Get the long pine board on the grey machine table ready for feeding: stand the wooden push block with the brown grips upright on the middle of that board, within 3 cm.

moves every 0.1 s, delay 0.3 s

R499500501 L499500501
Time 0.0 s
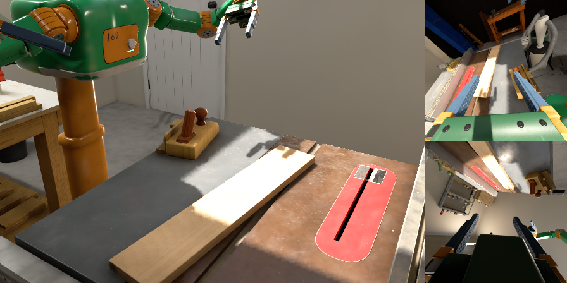C525 R436536425592538514475528593080e365551448 L515547512477543413412529538080e496550590

hold
Re506505496
Re509508494
Re510508494
R500501502500500500480e509507495
R503505505497498500500e506507498
R508510509494495500500
R513516515490491499500
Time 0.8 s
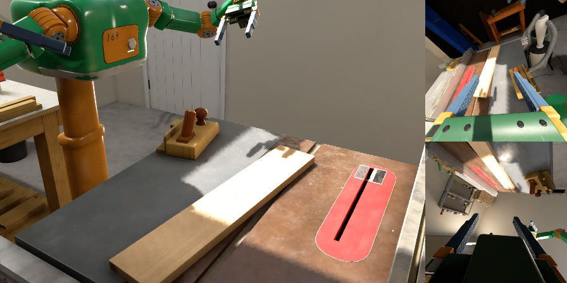C525 R436537425592537514475528593080e368553446 L515547512476543413412529538080e496550590

R517522519487488498500
R519523521486487498500
R519522521485486499500e506511502
R518521520485486499500
R517520520485486499500
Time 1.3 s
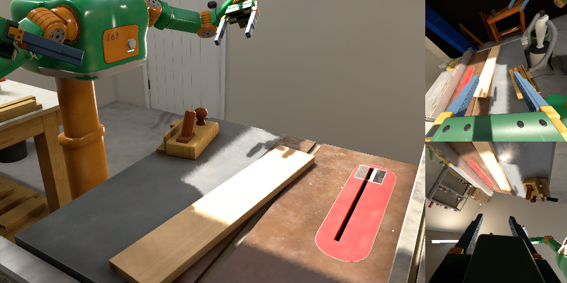C525 R442543431590538520465540585060e370559447 L515547512477543413412529538080e496550590

R516519520485487499500
R516518519485487498500
R515517519486486498500
R514516518485486499500
R514515518485487499500
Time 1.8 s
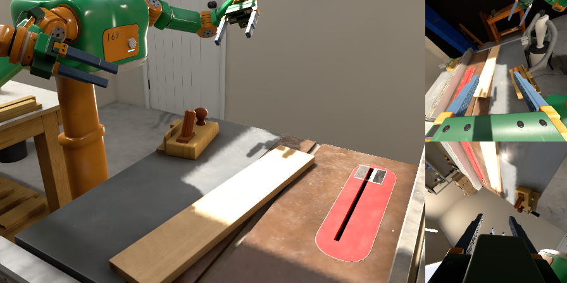C525 R452554441585543531448561560060e372563448 L515547512477543413412529538080e496550590

R514515518485487498500
R513513518485487498500
R512512517485486498500
R512511516485486499500
R511510516485487498500
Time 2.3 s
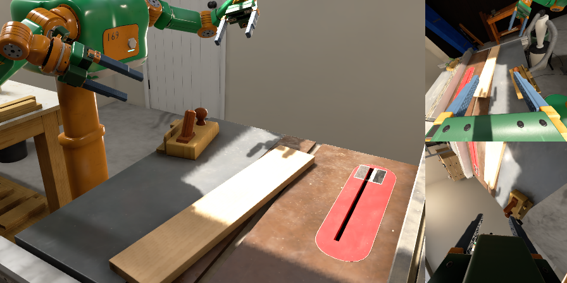C525 R460563451578550539439574527060e375562445 L515547512477543413412529538080e496550590

R511510515486487498500
R510509515486487498500
R509508514485487498500e513477487
R509507513485487498500e519494490
R509507513485487498500
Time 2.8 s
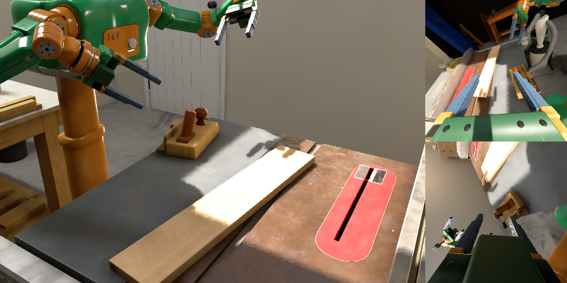C525 R467569460569559543439579491060e379554439 L515547512477543413412529538080e496550590

R508506513486486499500
R507506513486487499500
R507505512485487498500
R506505512485487498500
R506504512486486498500
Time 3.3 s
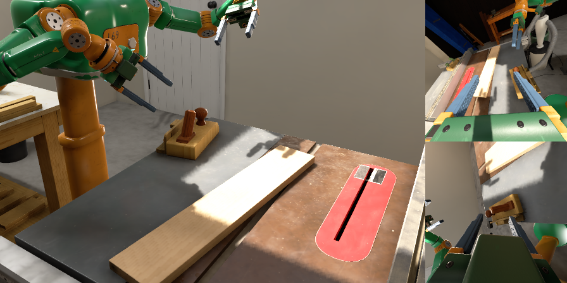C525 R472573467560568542448573456060e390552434 L515547512477543413412529538080e496550590

R505504511486487499500
R505504510486487499500
R505503509486487498500
R504503509486486498500
R503503509485486498500
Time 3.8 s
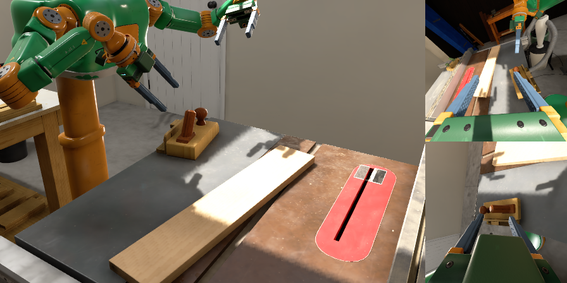C525 R476576473553577536464558427060e405555433 L515547512477543413412529538080e496550590

R503503508485487498500
R503502508486487498500
R503502507486487499500
R502502506486487499500
R501502506486487498500
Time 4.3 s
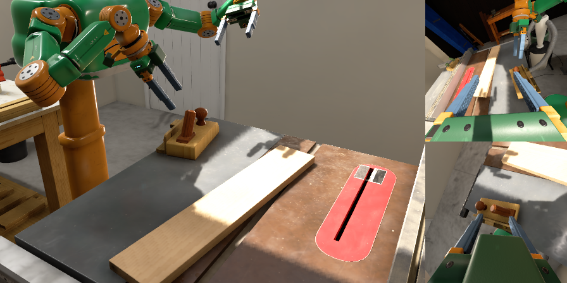C525 R479577478548584526487536408060e417554435 L515547512477543413412529538080e496550590

R501502506486486498500
R501502505486486498500
R500502504486487498500e512488503
R500502504486487498500e510484501
R500502503486487498500e511486504
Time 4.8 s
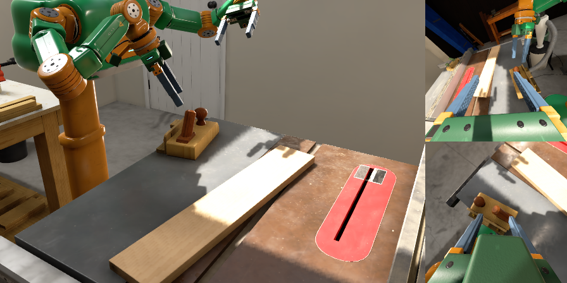C525 R481579481545588515511510401060e427552438 L515547512476543413412529538080e496550590

R499502503486487499500
R499502503486486499500e509487503
R499503502486487498500
R498502501488489499500
R498502500492492499500
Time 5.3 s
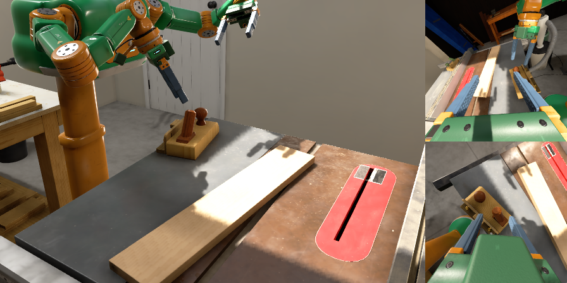C525 R482580483546589502535484408060e433546440 L515547512476543413412529538080e496550590

R498501500496496499500
hold
hold
hold
hold
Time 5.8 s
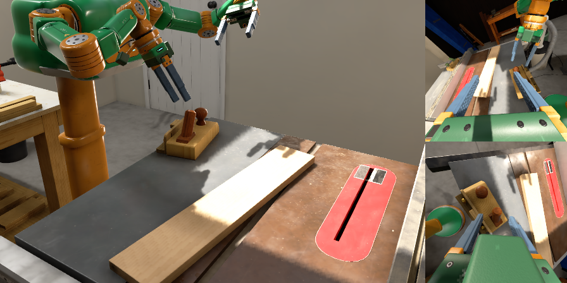C525 R482581484548587493549467420060e436542441 L515547512476543413412529538080e496550590

R498500500
R497500500
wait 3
R500505498
R502511497
R506520496
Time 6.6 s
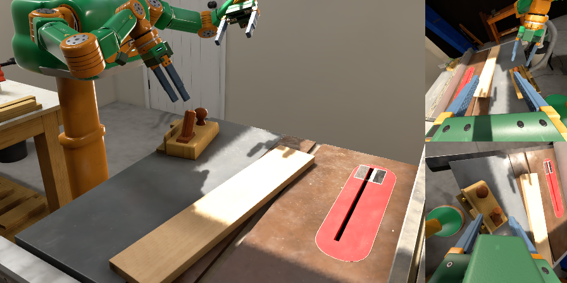C525 R482581484548587493549467420060e436542441 L515547512476543413412529538080e496550590

R510526496
R512528496
R512525497
R509518498
R505511499
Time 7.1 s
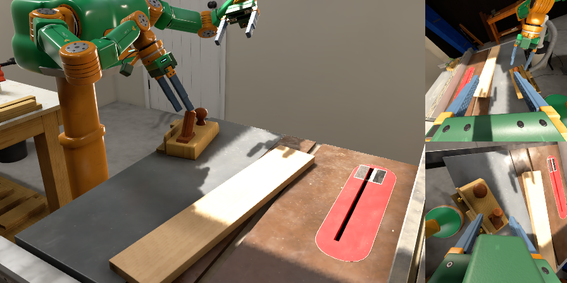C525 R485589482548588493549467420060e435547441 L515547512476543413412529538080e496550590

R501505500
R499501500500499500500
hold
R499500499500500500460
R499500500500500500460
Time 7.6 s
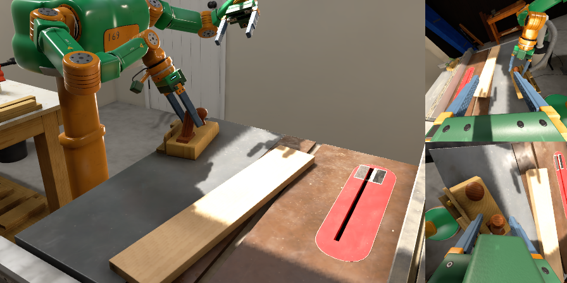C525 R489597482548588493549467420060e434551442 L515547512476543413412529538080e496550590

R499500500500500500460
R498500500500500500468
hold
hold
hold
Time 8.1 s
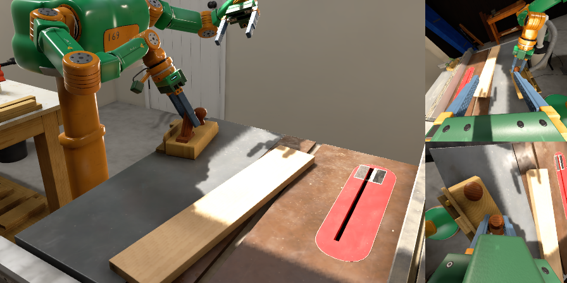C525 R490597481548588494550467420029e434551442 L515547512476543413412529538080e496550590

R498493500
R499485499e503490499
R501475492501502499500e500483495
R503468483500503499500
R507472468500505499500
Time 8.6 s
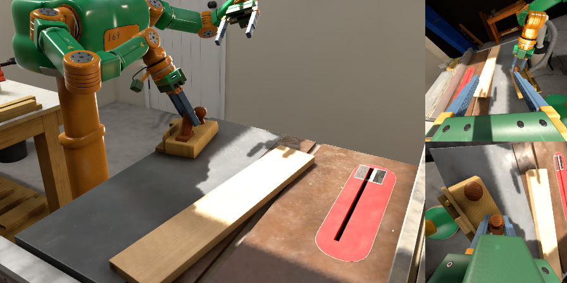C525 R489596481547588493550467420029e435551442 L515547512476543413412529538080e496550590

R512481456500506499500
R514490448500507499500
R515495446500507499500
R515497446500507499500
R514498446499507499500
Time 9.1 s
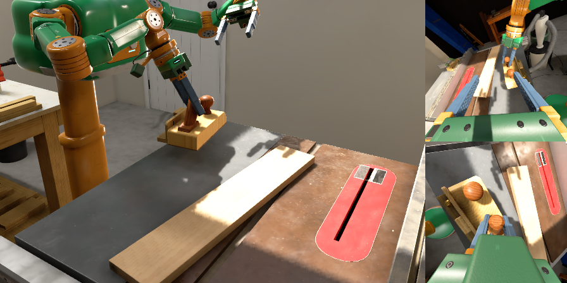C525 R494584466547588490545467417028e431543438 L515547512476543413412529538080e496550590

R514498446499508499500
R514498446499508499500
R514499446500507499500
R514500447500507499500
R512503450499507499500
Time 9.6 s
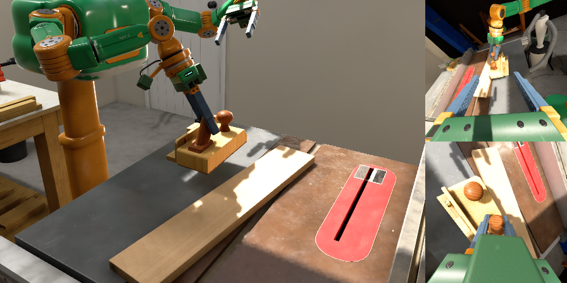C525 R503584438545588485534468412028e426542435 L515547512477543413412529538080e496550591

R511505456499506499500
R507507469499505500500
R502507483
R499503494
hold
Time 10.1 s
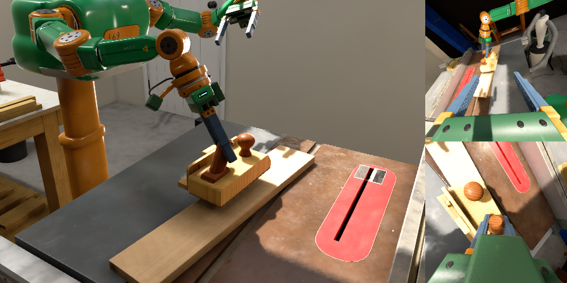C525 R511586412544588480524468408028e434540440 L515547511477543413412529538080e496550591

hold
hold
hold
hold
hold
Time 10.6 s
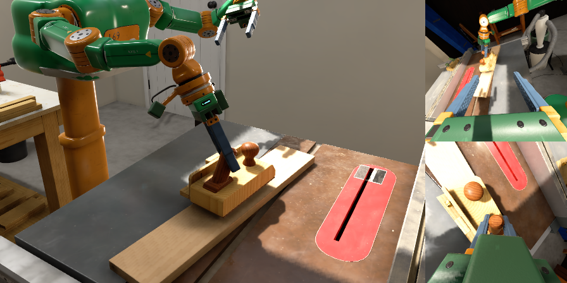C525 R512588409543588478523467409028e439539443 L515547512476543413412529538080e495550591

R496498503501500499500
hold
R496498503
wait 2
R497502502
R497506502
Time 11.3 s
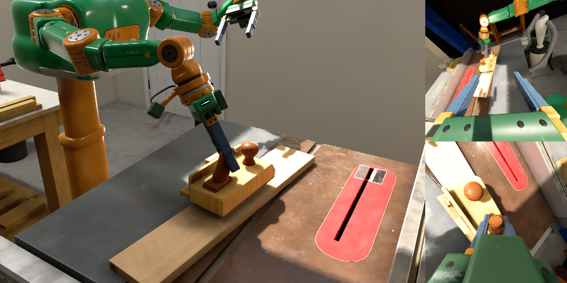C525 R511588409543588479522467408028e438540442 L515547512476543413412529538080e496550591

R497508501
R496507501
R496506502
R497504502
R497502502
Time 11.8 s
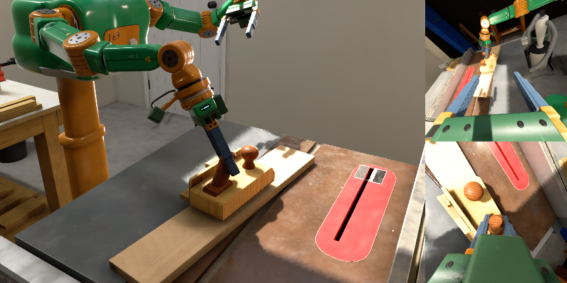C525 R511591409543588479522467408028e438541442 L515547512476543413412529538080e496550591

hold
hold
hold
R497503501501501500531
hold
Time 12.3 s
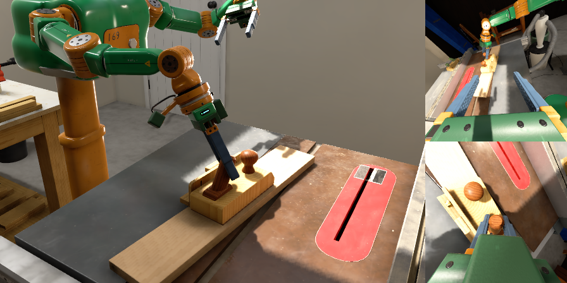C525 R511592409544587478523466409028e438542443 L515547512476543413412529538080e496550591

hold
hold
R497498502
R495493503
R492487504
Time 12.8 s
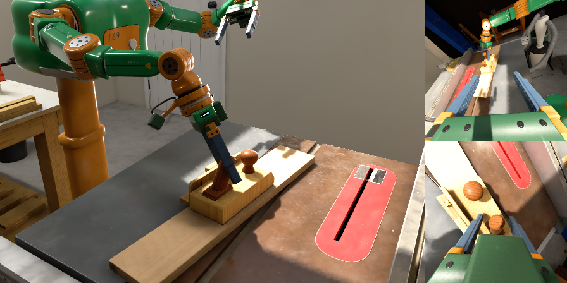C525 R511593409543587478522467408059e438543442 L515547512476543413412529538080e496550590

R488476506
R484467508
R483461508e487482490
R485461507
R489470505
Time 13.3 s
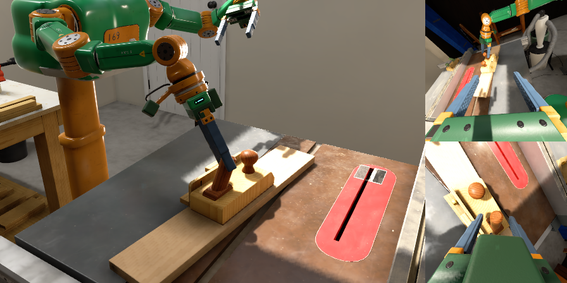C525 R508586411544587478522466408059e434541439 L515547512476543413412529538080e496550591

R493481504
R497492502
R499497501
hold
hold
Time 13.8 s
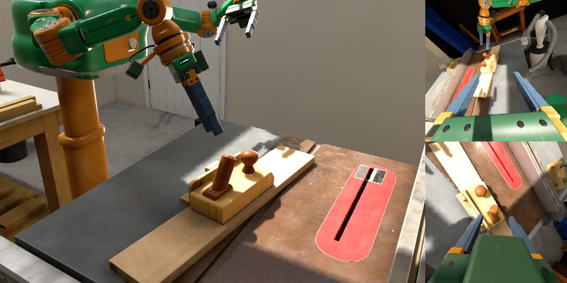C525 R503571413544587478521467408059e428534436 L515547512476543413412529538080e496550591

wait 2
R499500500
R499500499
hold
R499500500
hold
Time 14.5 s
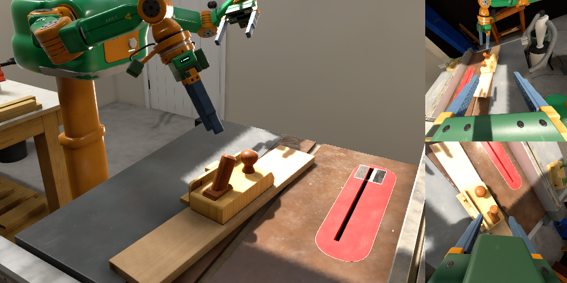C525 R503570413543588479522467408059e429534436 L515547512476543413412529538080e496550591

hold
hold
hold
hold
hold
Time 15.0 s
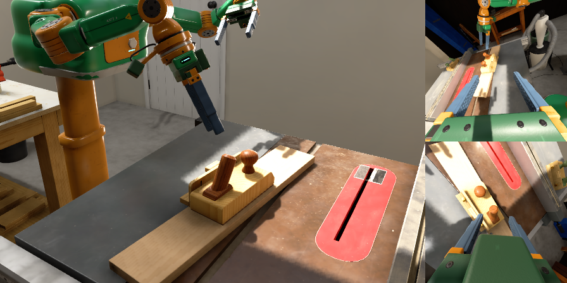C525 R503570413543588479522467408059e429534436 L515547512476543413412529538080e496550591

hold
hold
hold
hold
hold
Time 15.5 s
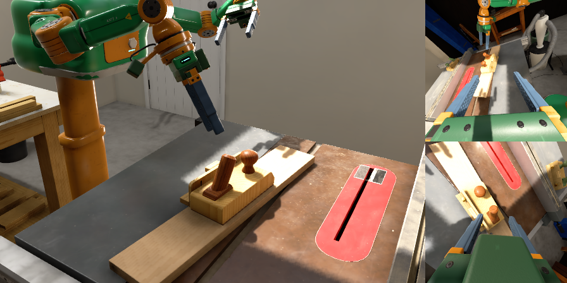C525 R503570413543588479522467408059e429534436 L515547512476543413412529538080e496550591

done
